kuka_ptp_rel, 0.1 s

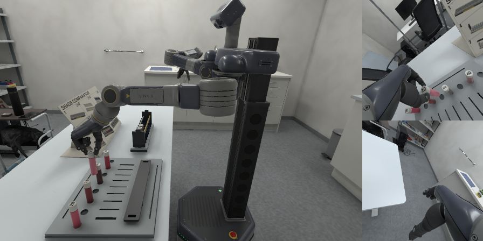R joints 40 102 86 87 -65 -92 -85, 222 -670 266, 0 0 -100, 77 -64 0, 96, tips 15 -12 123, 21 106 124, 4 106 125, -13 107 122, -28 104 102. L joints 67 96 -97 83 84 -49 22, 578 379 186, 1 0 -100, -100 -1 -1, 9, tips 15 -28 124, 16 -60 126, 7 -44 64, -10 -41 57, -22 -41 52. Torso joints 520. Base. Camera 288 955 550, -3 -92 -38, -100 2 4

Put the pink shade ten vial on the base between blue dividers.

R: PTP_REL {A1 -0.06, A2 -0.14, A3 0.11, A4 0.12, A5 0.13, A6 0.10, A7 -0.12}
L: PTP_REL {A1 -0.33, A2 0.56, A3 2.84, A4 1.72, A5 -1.02, A6 -3.07, A7 2.27}
L: GRIP(0.0)
SET_torso({t1 1.5})
